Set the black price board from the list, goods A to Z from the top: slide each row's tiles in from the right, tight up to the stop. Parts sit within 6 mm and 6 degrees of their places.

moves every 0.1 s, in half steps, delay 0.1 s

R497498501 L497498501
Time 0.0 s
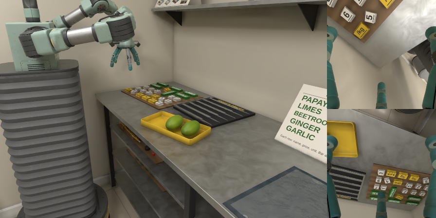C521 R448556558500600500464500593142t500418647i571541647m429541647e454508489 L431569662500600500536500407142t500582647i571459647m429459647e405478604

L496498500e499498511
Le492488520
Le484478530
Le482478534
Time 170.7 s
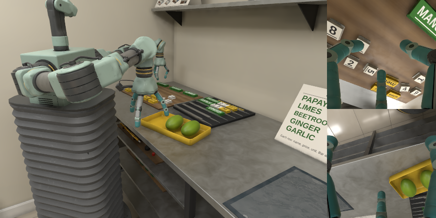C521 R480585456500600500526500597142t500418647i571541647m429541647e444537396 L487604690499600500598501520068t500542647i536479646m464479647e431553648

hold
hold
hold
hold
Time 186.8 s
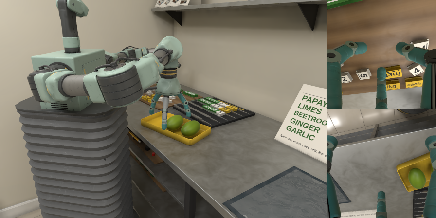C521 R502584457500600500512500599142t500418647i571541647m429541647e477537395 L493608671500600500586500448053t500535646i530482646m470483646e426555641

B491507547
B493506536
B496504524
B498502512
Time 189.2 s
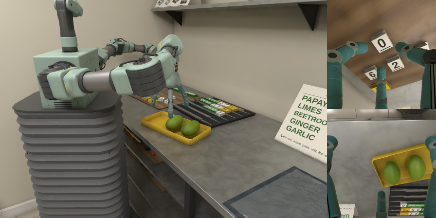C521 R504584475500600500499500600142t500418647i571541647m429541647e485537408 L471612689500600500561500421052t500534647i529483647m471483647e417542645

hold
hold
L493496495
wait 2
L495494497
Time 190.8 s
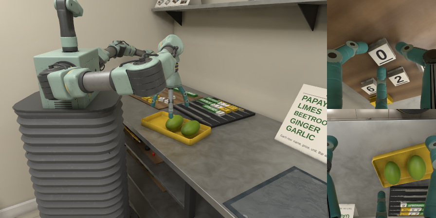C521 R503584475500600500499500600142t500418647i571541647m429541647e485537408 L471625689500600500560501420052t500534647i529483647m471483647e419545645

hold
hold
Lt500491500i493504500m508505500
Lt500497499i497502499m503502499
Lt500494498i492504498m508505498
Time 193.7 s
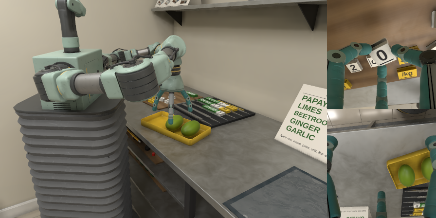C521 R505584458500600500509500600142t500418647i571541647m429541647e481537395 L489608662500600500577500436038t500527646i524487646m477488646e420559640

B526465424
B527463419
Li489504496m510504497 B527462416
B527461416
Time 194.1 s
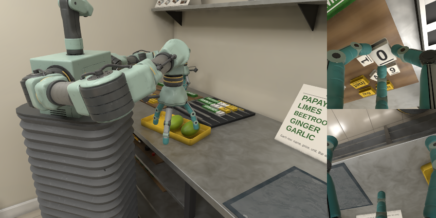C521 R503585416500600500532500595142t500418647i571541647m429541647e463537359 L536608619500600500559500419038t500527646i524487646m477488646e466559611

B527462417
B526464422
B524467428
L494496502499500498500 B522471437
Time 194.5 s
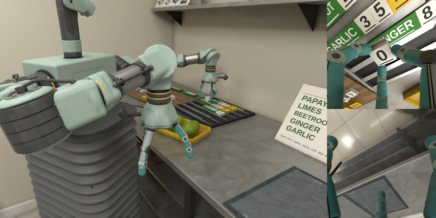C521 R492585379500600500552500586142t500418647i571541647m429541647e441537332 L568608570500600501540500409038t500527646i524487646m477488646e498559578

L494496502 B518477447
B514482460
B509488473
B505494487
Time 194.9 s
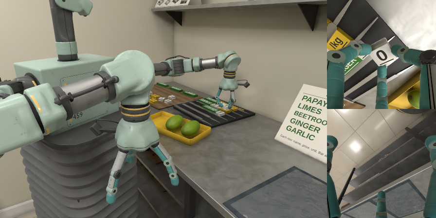C521 R482585361500600500562500579142t500418647i571541647m429541647e426537320 L581608541501600500529500404038t500527646i524487646m477488646e512560557

hold
hold
Lm511503496
hold
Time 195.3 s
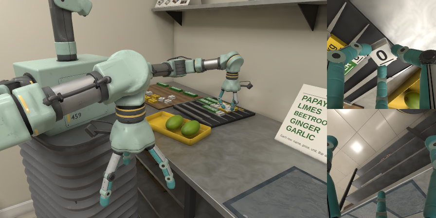C521 R482584361500600500562500578142t500418647i571541647m429541647e426537320 L582608540501600500528499404038t500526646i524487646m477487646e513560556

hold
hold
hold
hold
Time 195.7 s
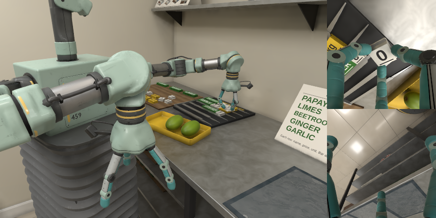C521 R482585360500600500562500578142t500418647i571541647m429541647e425537319 L582608539501600500528500404038t500526645i524487646m477487646e513560556

L515506495500484500500
L532514488500470500500
L539520486500458500500
L526520491500460500500
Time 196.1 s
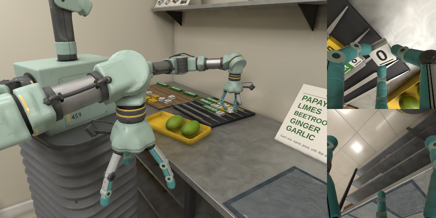C521 R482584360500600500562500578142t500418647i571541647m429541647e426537319 L586610538500600500541500409038t500526645i524487646m477487646e517551553

L510514495500472500500
hold
L496498499
L494496500499500499500
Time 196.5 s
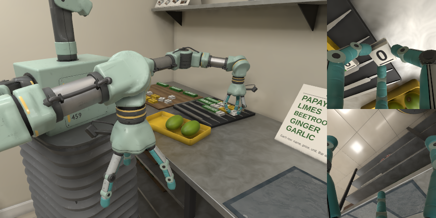C521 R482585360500600500562500578142t500418647i571541647m429541647e426537319 L588613538500600500552501415038t500526645i524487646m477487646e519547551

hold
hold
L493514502
L490534505
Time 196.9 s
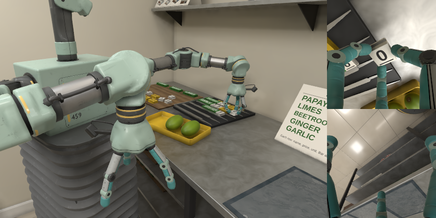C521 R482584360500600500562500578142t500418647i571541647m429541647e425537319 L588613537500600500552500415038t500526645i524487646m477487646e519547551

L488546508
L489542509
L489528509
L488518511
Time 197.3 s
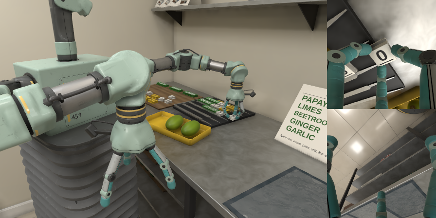C521 R482584360500600500562500578142t500418647i571541647m429541647e425537319 L588621539500600500552500415038t500526645i524487646m477487646e519549551

L481506518
L476500527
L474496533
L475496531
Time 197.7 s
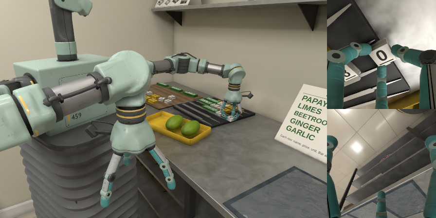C521 R482584360500600500562500578142t500418647i571541647m429541647e425537319 L585623543500600500552500415038t500526645i524487646m477487646e515557555

L481496521t500496499i488504496m511504496
hold
hold
hold
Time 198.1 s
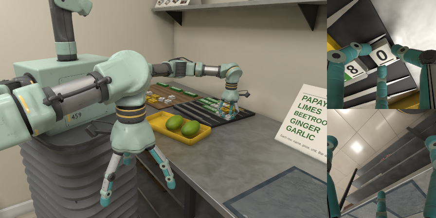C521 R482584360500600500562500578142t500418647i571541647m429541647e425537319 L583623545500600500552500415038t500527646i524487646m477487646e513560556

L494494500503500500500t500498499i494502498m506502498
L494494498504498501500t500501500i499500500m500501500
L496490496513498506500t500502500i501499500m499499500
L497486497523498513500t500503500i502499500m498498500
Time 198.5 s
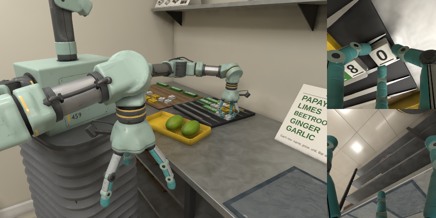C521 R482584360500600500562500578142t500418647i571541647m429541647e426537319 L583623545499600502553503415040t500528646i525486646m476487646e514558555

L499484501532500518500t500504500i503498500m497498500e563392441
L496484504535500520500t500505500i504497500m495496500
L482488524529500518500
L467490546521500513500
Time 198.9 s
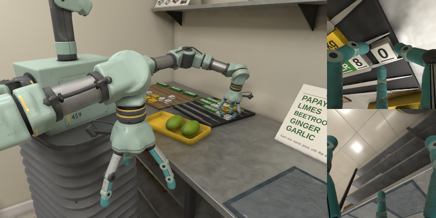C521 R482585360500600500562500578142t500418647i571541647m429541647e426537319 L583620547487597522551526418050t500533646i529483646m471484646e523543546

L458492559510500506500t500502500e479524530
L461494556e467548540
L465496549501500501500t500501501i501500500e463578542
L470496537e465586533
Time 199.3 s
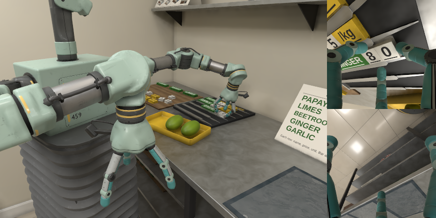C521 R482584360500600500562500578142t500418647i571541647m429541647e426537320 L577620557484595526550530419054t500535646i530483646m470483646e518550552

L473496527
L480494517
L490488502
R496498499 L495474493497498497500
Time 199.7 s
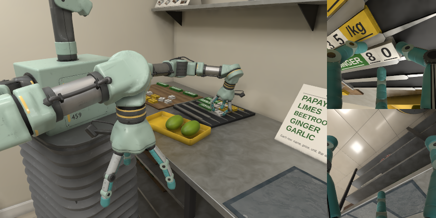C521 R482584360500600500562500578142t500418647i571541647m429541647e425537319 L575620560484595526550531419054t500535647i530483646m470483646e514559555

L494458495488494489500
L485444502479486484500
L471438512478472480500
L463432515478458480500
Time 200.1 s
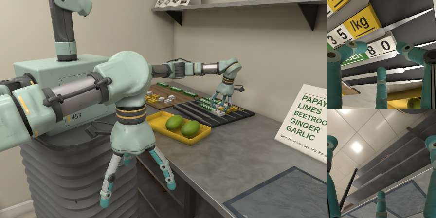C521 R482585360500600500562500578142t500418647i571541647m429541647e425537319 L574612560490598516558519421054t500535647i530483646m470483646e510564558

L456430517480450480500
L445428520483440483500
L431428527488432487500
L427436529490432491500
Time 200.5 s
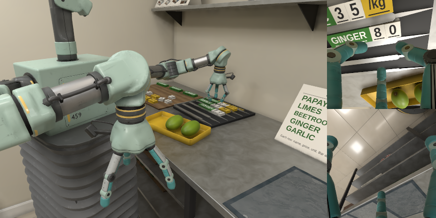C521 R482585360500600500562500578142t500418647i571541647m429541647e425537319 L565601563498600504583504445054t500535647i530483646m470483646e499564565

L432450525494442495500
L453470517496460499500
L474484509
hold
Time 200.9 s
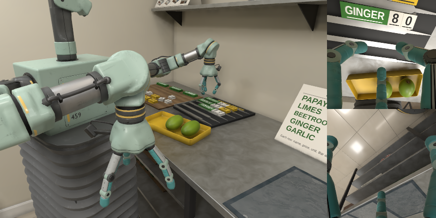C521 R482584360500600500562500578142t500418647i571541647m429541647e425537319 L556594567500600500595500470054t500535647i530483646m470483646e491562570

L499496499500500500500
hold
hold
hold
hold
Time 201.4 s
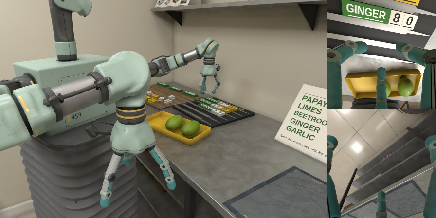C521 R482585360500600500562500578142t500418647i571541647m429541647e425537319 L556594567500600500595500470054t500535647i530483646m470483646e491562570

B499500501
B491502510
B477505524
B461508541
B449510554
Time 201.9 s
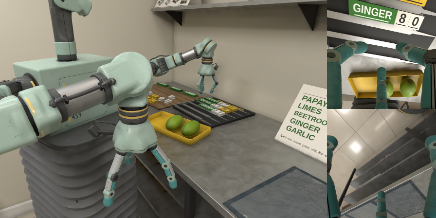C521 R483586365499600501559500581142t500418647i571541647m429541647e428537326 L549594575499600501597501474054t500535647i530483646m470483646e479562580

L486498511 B441511562
B438512564
B442511560
B451509552
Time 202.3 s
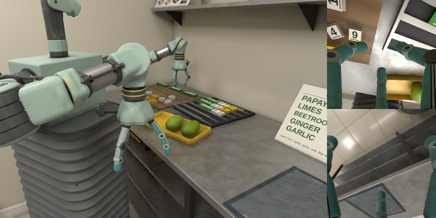C521 R479584395500600500546500589142t500418647i571541647m429541647e432537343 L514595611500600500599500489054t500535647i530483646m470483646e449562601

B464507539
B480504522
hold
hold
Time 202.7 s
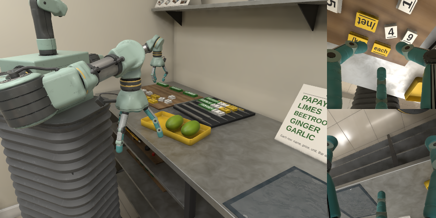C521 R474584414500600500536500593142t500418647i571541647m429541647e433537357 L483594633501600500600499500054t500535647i530483646m470483646e422562616

hold
hold
hold
hold
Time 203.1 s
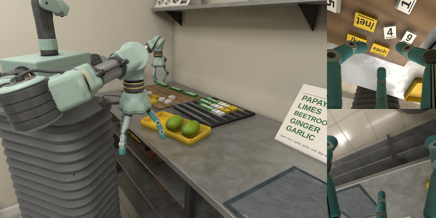C521 R476585412499600500536500593142t500418647i571541647m429541647e434537357 L486594631500600501600500500054t500535647i530483646m470483646e422562616

hold
hold
hold
hold
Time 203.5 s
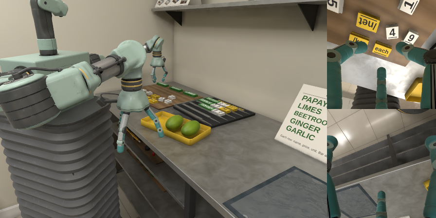C521 R475584413500600500536500593142t500418647i571541647m429541647e433537357 L485594632500600500600500500054t500535647i530483646m470483646e422562616

hold
L493498500500498500500t500501500i501499500m499499500
L473504502500490500500t500504500i503498500m496498500
L451514504499478498500
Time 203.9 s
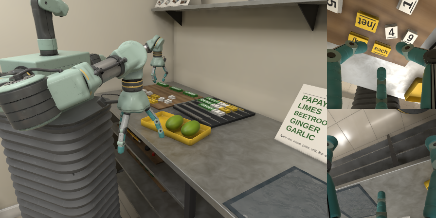C521 R475585413500600500536500593142t500418647i571541647m429541647e433537357 L485594632500600500600500500055t500536647i531483646m470482646e421562616

L421526508499460498500
L403538510499446498500
L401554511500434500500
L415568507500428500500
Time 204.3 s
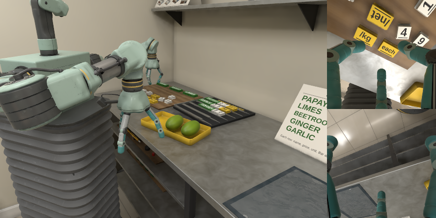C521 R475584413500600500536500593142t500418647i571541647m429541647e433537357 L472600634501600500597499525061t500539647i533481646m466481646e407569615

L444570504500434500500
L471558502500448500500
L488534500500470500500
hold
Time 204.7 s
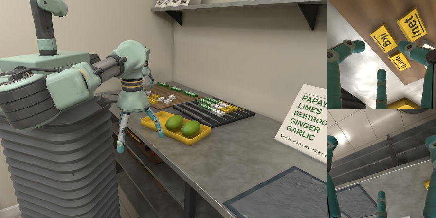C521 R475584413500600500536500593142t500418647i571541647m429541647e434537357 L463611635501600500581499558062t500539647i533481646m466481646e400577613

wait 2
L497496499
hold
L500498500
L503498501
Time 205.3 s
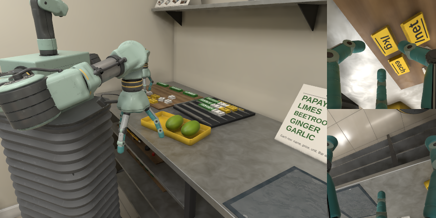C521 R475585413500600500536500593142t500418647i571541647m429541647e434537357 L462613635500600500579500561062t500539647i533481646m466481646e400577613

hold
hold
hold
L496518498e499506498
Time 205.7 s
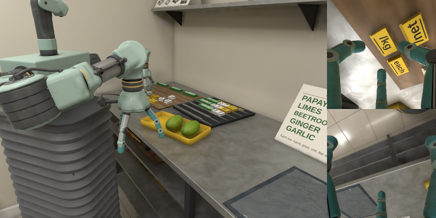C521 R475585413500600500536500593142t500418647i571541647m429541647e434537357 L463613635500600500579500561062t500539647i533481646m466481646e400577613

L495540496498500501500e495512496
L493556497e491518494
L496554498500498500500e493520493
L497542499e494516494
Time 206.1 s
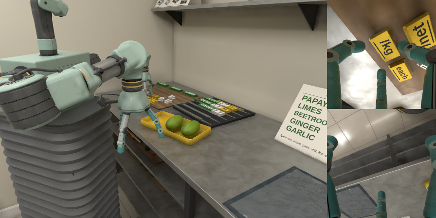C521 R475585413500600500536500593142t500418647i571541647m429541647e434537357 L463621635500600499579501561062t500539647i533481646m466481646e399579612

L497528499e500514496
L497512499500500500500
L496504498
hold
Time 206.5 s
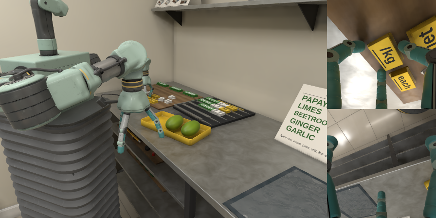C521 R475585413500600500536500593142t500418647i571541647m429541647e434537357 L463625635500600500579500561062t500539647i533481646m466481646e398581611

hold
L497496499
Lt500495500i497502500m503502500
Lt500488500i490505500m510506500
Lt500494500i496502500m505502500
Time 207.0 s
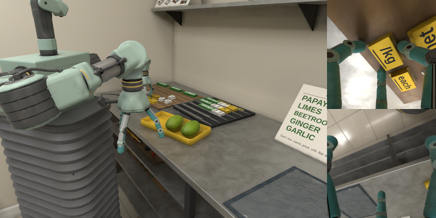C521 R475585413500600500536500593142t500418647i571541647m429541647e434537357 L463625634500600500579500561054t500534647i530483646m469483646e398581611

Lt500496499i494503499m506503499
Lt500493497i493505497m509506497
Lt500491497i491506497m511508496
L497494499i490506497m511507496
